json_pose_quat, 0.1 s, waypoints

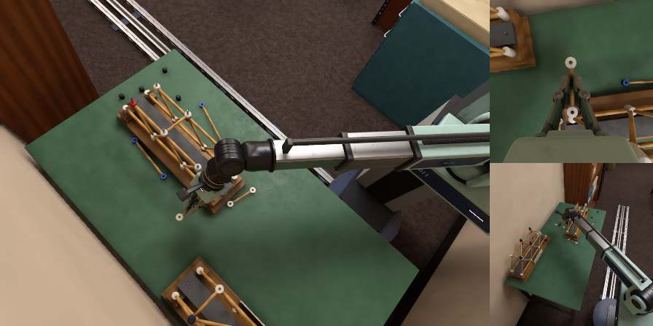R 767 -516 127, 52 -6 -85, -12 -99 0, 7. Base. Camera 899 -334 1012, -35 -17 -92, -68 72 12
{"arm": {"position": [0.767, -0.516, 0.127], "rotation": [0.017, 0.961, -0.057, 0.271], "gripper": 0.007}, "base": [0.000, 0.000, 0.000]}

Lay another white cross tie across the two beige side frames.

{"arm": {"position": [0.731, -0.533, 0.183], "rotation": [0.018, 0.959, -0.070, 0.275], "gripper": 0.000}}
